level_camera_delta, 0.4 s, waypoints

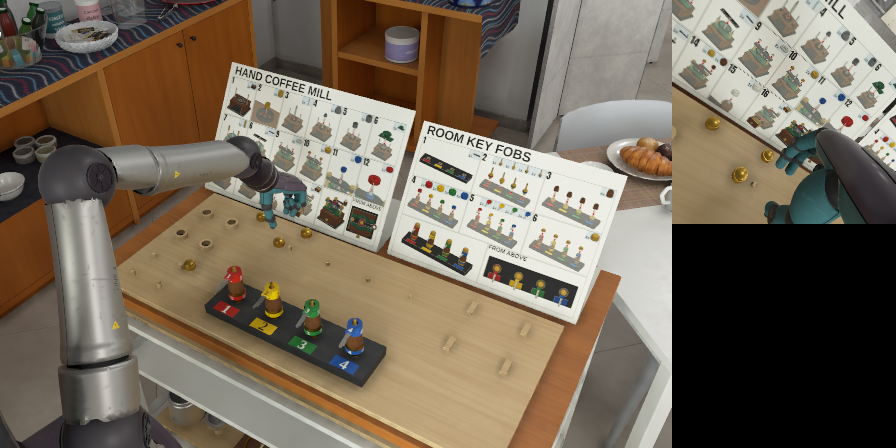R -128 845 1119, 0 100 -2, 58 1 81, 38, tips 15 20 125, 23 73 125, 6 74 125, -10 40 66, -21 39 59. Base. Camera 1783, -1 61 79, 100 1 0

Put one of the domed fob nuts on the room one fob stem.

R438559629502451501501t500499500i500499500m500500500r500500500l500500500 B500500500
